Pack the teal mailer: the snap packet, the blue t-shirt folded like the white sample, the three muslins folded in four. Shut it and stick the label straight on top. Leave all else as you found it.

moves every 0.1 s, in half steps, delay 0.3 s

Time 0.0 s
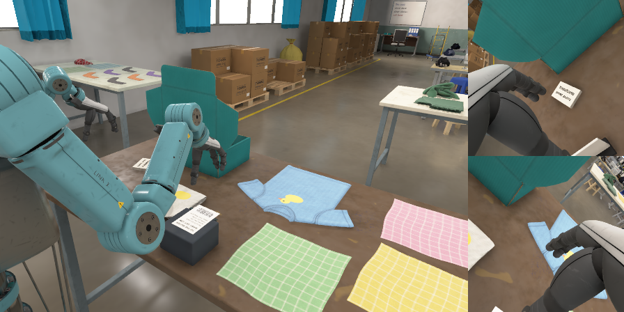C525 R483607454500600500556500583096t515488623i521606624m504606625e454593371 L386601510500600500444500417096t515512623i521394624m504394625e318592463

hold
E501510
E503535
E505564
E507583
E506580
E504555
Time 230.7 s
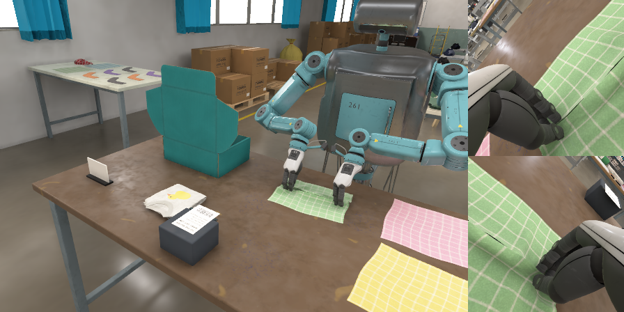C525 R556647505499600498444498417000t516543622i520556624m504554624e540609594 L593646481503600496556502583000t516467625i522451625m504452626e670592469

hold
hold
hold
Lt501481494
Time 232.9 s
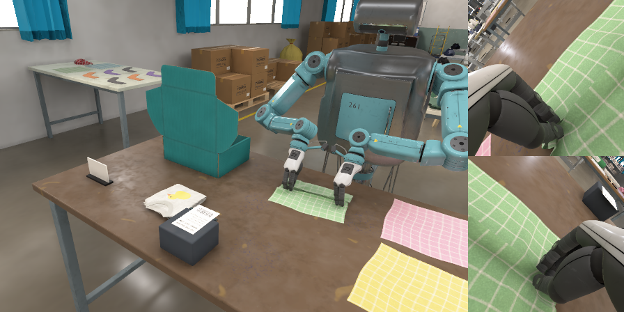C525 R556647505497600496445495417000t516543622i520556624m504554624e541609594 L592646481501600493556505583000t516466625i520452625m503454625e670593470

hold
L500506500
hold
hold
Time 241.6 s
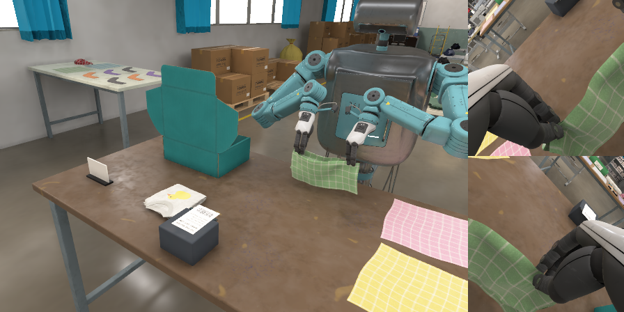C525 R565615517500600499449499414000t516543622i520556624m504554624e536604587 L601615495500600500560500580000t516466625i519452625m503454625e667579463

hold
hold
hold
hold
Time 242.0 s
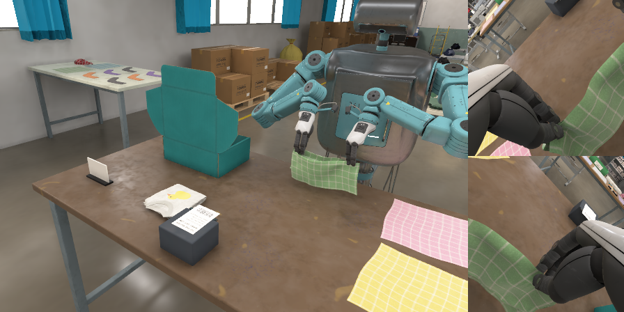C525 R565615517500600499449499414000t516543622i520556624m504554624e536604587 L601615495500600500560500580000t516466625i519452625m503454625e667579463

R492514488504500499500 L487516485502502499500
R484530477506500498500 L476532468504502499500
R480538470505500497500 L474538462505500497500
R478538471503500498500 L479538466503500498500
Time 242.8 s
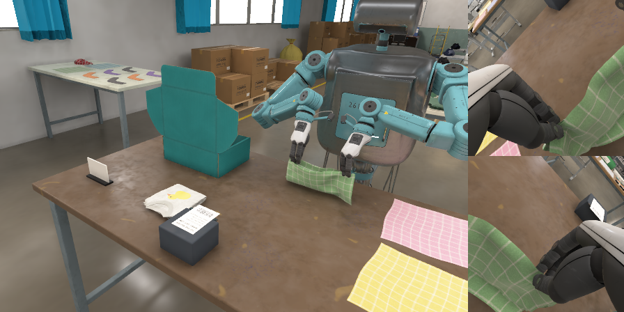C525 R560623511502600503449504414000t516543622i520556624m504554624e537604587 L596623487502600503560497580000t516466625i519452625m503454625e669580463

R480532470502500499500 L480534470
R480532470502500496500 L480532470503500498500e496500501
R480532470502500496500 L480532470503500498500
R480532470503500498500 L480530470503500498500
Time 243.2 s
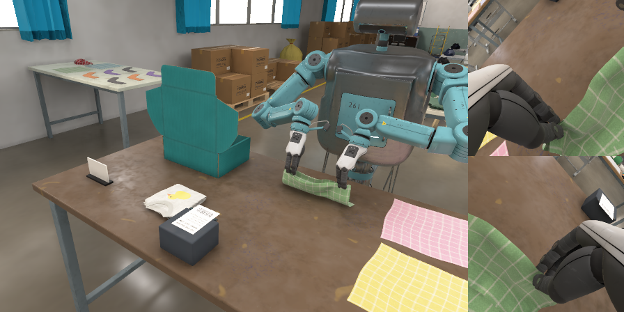C525 R556631505503600506449507414000t516543622i520556624m504554624e537604586 L592631481504600506560493580000t516466625i519452625m503454625e670582464

R480530470503500498500 L481530472
R480528470 L481528472502500499500
R480526470502500499500 L480528470503500498500
R481524472503500498500 L480524470503500498500
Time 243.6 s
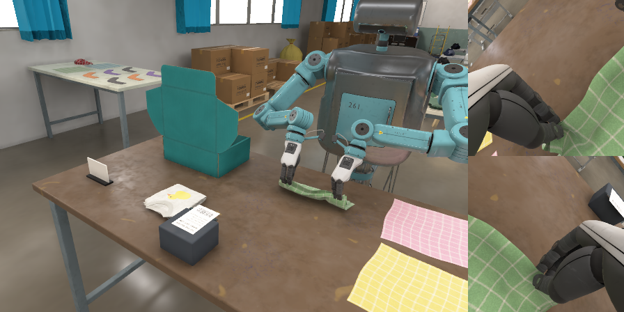C525 R552637499505599509449510415000t516543622i520556624m504554624e538605583 L587637475506599508560490579000t516466625i519452625m503454625e669583464

R481522472503500498500 L480522470504500499500
R481518472503500498500 L481518472504500499500
R488510482 L488510482
hold
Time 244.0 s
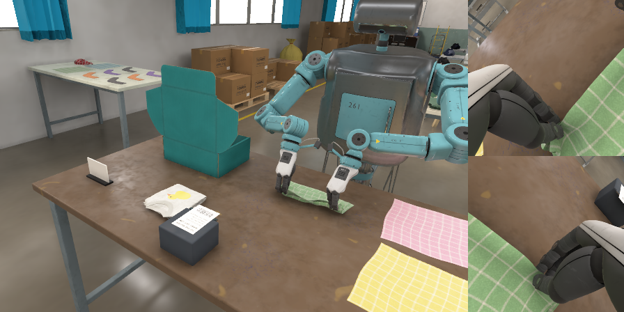C525 R548643493507599511449513415000t516543622i520556624m504554624e539605579 L583643469507599511560487579000t516466625i519452625m503454625e666584466

R500500500
hold
hold
hold
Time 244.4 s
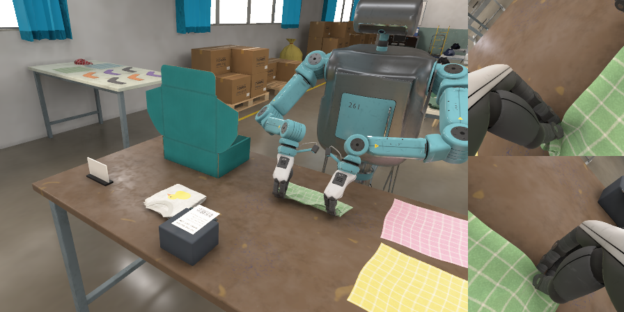C525 R546645489508599512449515415000t516543622i520556624m504554624e540604575 L581645466508599512560486579000t516466625i519452625m503454625e665585467

R501502502493500504500t500505498i500494498m500500499 L499500498498500501500t501483494i501507497m501502498
R502502503488500508500t500496501i501501500m500506501 L498500497497500502500t500494497i502494501m500492499
R503502505487500509500t499485502i501510501m500513502 L498500497497500502500t500505499i501484501m500484500
R502502503487500509500t499482503i500513501m500514502 L498500497495500503500t499510500i500483501m501482501
R502502503488500508500t499485502i500511501 L497502495t499512500i500481499m501484500
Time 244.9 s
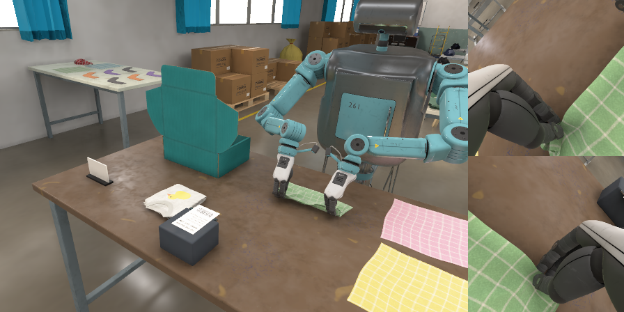C525 R546645489506599511449512415000t516543622i520556624m504554623e540604576 L581645465507599512560486579000t516466625i520452625m503454625e665585467

R501502502490498507500t500492501 L496502493497500502500t500507500i500489499m501490500
R501502502491500504500 L496500493495500503500m500495500
R501502502489500505500 L496500493495500503500
R501500502490500507500 L496500493497500502500
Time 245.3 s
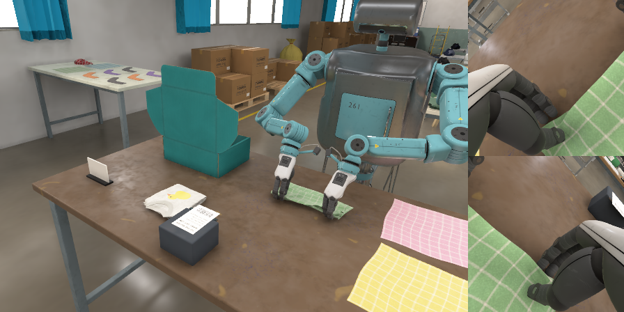C525 R546645490500600501449501414026t515527624i521568625m504568625e540606581 L581645464505599509560490579022t515473624i521436626m504435625e665585467

R502502503492500506500 L496500493497500502500e496494498
R504502507 L492500488495500503500
R506502508 L490500482
R507502510500500500500 L489500481497500502500
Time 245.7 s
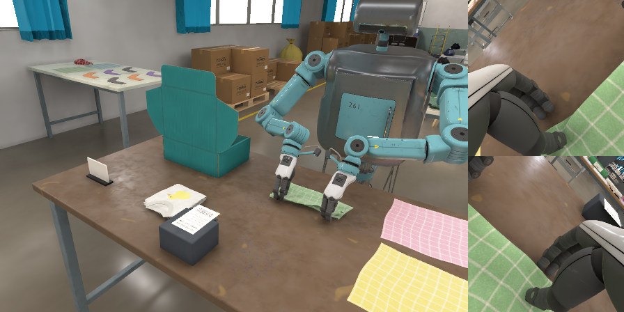C525 R546646490496600494449493414030t515524625i521569626m504569625e541608584 L579645463503600506560493579030t515476624i521431625m504431625e665585467

R507502510 L488500479497500502500
R508502512t500499500 L489500481495500503500
R507502510 L489494483495500503500
R504502507 L494470485
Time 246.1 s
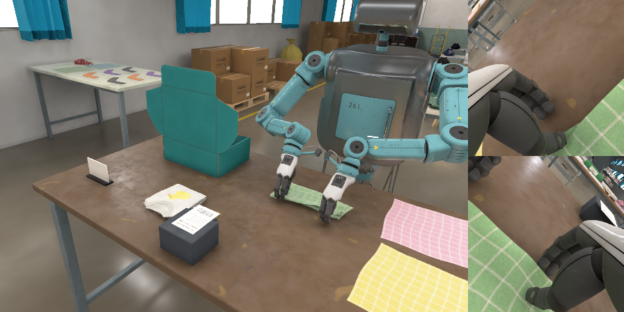C525 R547646491495600492449490415029t515525624i521569626m504569625e541608587 L578645460502600503560496580030t515476624i521431625m504431625e664584467

Rt500498500 L501446487
L504458492
L503484498
Rt500498500
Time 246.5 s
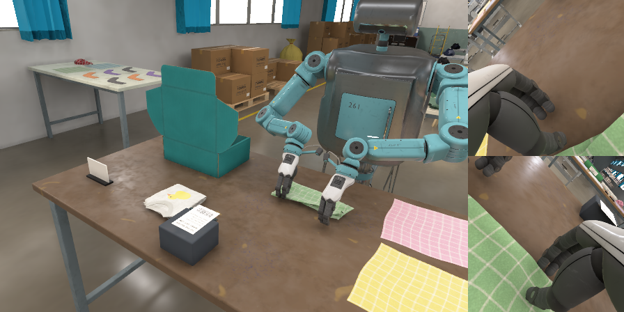C525 R549646493495599491449490414029t515526624i521569626m504569625e541609588 L575643456500600500560500580030t515476624i521431625m504431625e663583466

hold
R500496500t500494501i500503500m500503500 L500500500
R501478502t500491501i500505500m500505500
R503460505t500493500m500505500e488488496 L503496501500502500500
R515468522502504499500t500498500e492492503 L528484505500510500500
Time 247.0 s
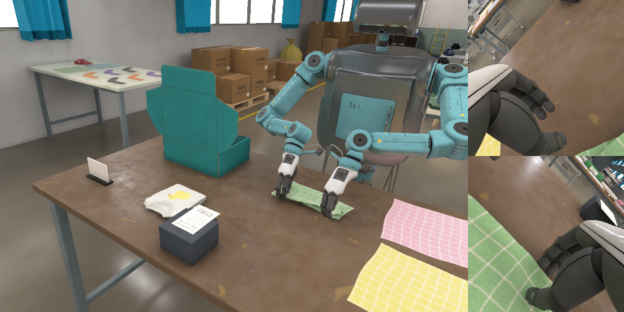C525 R549646493495600492449490414029t515525624i521569626m504569625e541609588 L576637455500600500560500580030t515476624i521431625m504431625e664581465

R529486539503510498500t500501500e503504512 L553470510500520500500
R539494546505512497500t500502500 L566462511500526500500
R537496547505510497500 L564460512500528500500e576468473
R536498546505510497500 L564462512502528499500
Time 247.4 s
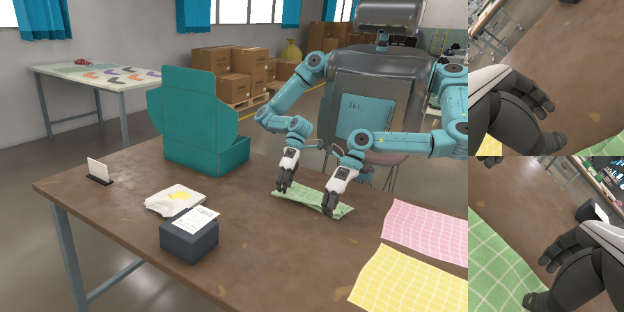C525 R550640495495600492448491415042t515517624i521574626m504574625e540607588 L578636455500600500563500578030t515476624i521431625m504431625e667580464

R533502545506510498500 L561464512502524499500
R528516534 L539476507502516499500
R517528522500502500500 L514492503
R507524510 L500500500
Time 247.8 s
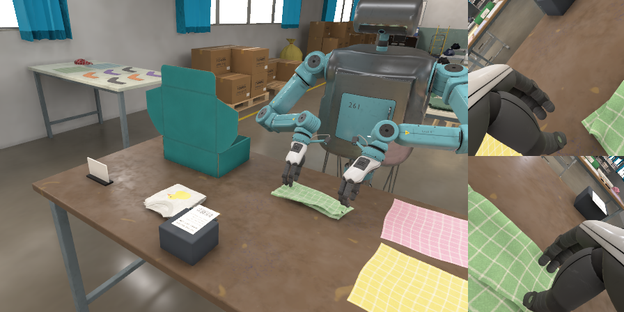C525 R557639506497600495441494419040t515519625i521574626m504574625e542610592 L592628458500600500577500564030t515476624i521431625m504431625e683574458

R502510503
hold
hold
R508508490
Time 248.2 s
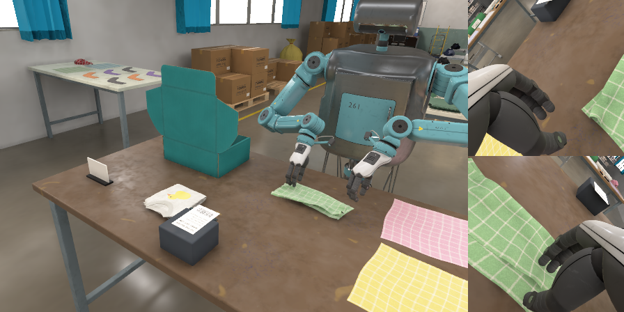C525 R562643511497600497439495421040t515519625i521574626m504574625e545612596 L597625459500600500581500558030t515476624i521431625m504431625e689572457

R515514483
R513512487
R504506495
R500504500
